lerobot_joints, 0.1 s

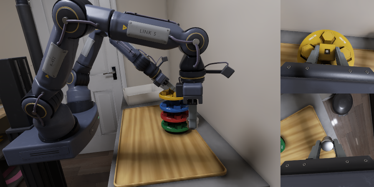R joints 5 38 -11 66 -13 73 10, 563 -359 1057, 0 0 -100, -33 -94 0, 34. L joints -30 42 -8 98 -86 26 -86, 611 38 1041, 71 -1 -70, -1 -100 0, 41. Torso joints 578. Base. Camera 406 -795 1289, 2 96 -29, 99 -6 -10
{"right_j1.pos": 4.7, "right_j2.pos": 37.9, "right_j3.pos": -11.0, "right_j4.pos": 65.6, "right_j5.pos": -13.3, "right_j6.pos": 72.9, "right_j7.pos": 9.8, "right_grip.pos": 31, "left_j1.pos": -29.7, "left_j2.pos": 42.4, "left_j3.pos": -7.7, "left_j4.pos": 97.9, "left_j5.pos": -86.4, "left_j6.pos": 26.1, "left_j7.pos": -86.1, "left_grip.pos": 38, "t1.pos": 578.3, "forward.pos": 0.0, "left.pos": 0.0, "turn_left.pos": 0.0}

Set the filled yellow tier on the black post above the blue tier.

{"right_j1.pos": 4.7, "right_j2.pos": 37.9, "right_j3.pos": -11.0, "right_j4.pos": 65.6, "right_j5.pos": -13.3, "right_j6.pos": 72.9, "right_j7.pos": 9.8, "right_grip.pos": 22, "left_j1.pos": -30.0, "left_j2.pos": 43.6, "left_j3.pos": -8.6, "left_j4.pos": 98.3, "left_j5.pos": -89.2, "left_j6.pos": 25.4, "left_j7.pos": -82.8, "left_grip.pos": 29, "t1.pos": 578.4, "forward.pos": 0.1, "left.pos": 0.0, "turn_left.pos": 0.0}
